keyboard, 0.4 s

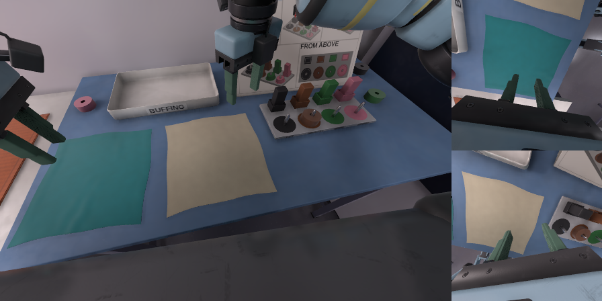R 39 223 303, 0 100 0, 75 0 67, 62. L -299 224 153, 0 100 0, 18 0 -98, 34. Base. Camera 363, 0 84 55, 100 0 0

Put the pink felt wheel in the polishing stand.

R> a56 s10
